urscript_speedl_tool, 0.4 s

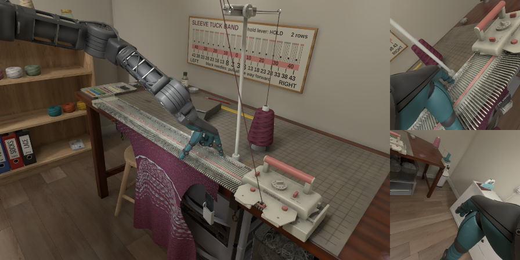R -281 217 -114, 0 100 0, 100 0 -6, 96, tips 15 -12 123, 21 106 124, 4 106 125, -13 107 122. L 53 422 701, 0 100 0, -92 0 -40, 89, tips 13 31 114, 21 -106 124, 5 -40 64, -10 -38 59. Base. Camera 1224, 2 43 90, 100 -6 0

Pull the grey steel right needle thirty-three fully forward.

speedl(in_tool([0.000, 0.000, 0.000, 0.00, 0.00, 0.00]), a=5) # right
rq_move(0) # right
set_thumb([0.000, 0.000, 0.000]) # right
set_index([0.000, 0.000, 0.000]) # right
set_middle([0.000, 0.000, 0.000]) # right
set_ring([0.000, 0.000, 0.000]) # right
speedl(in_tool([0.028, 0.068, 0.006, 0.00, 0.00, 0.00]), a=5) # left
rq_move(20) # left
set_thumb([0.000, 0.000, 0.000]) # left
set_index([0.000, 0.000, 0.000]) # left
set_middle([0.000, 0.000, 0.000]) # left
set_ring([0.000, 0.000, 0.000]) # left
set_base([0.000, 0.000, 0.000])
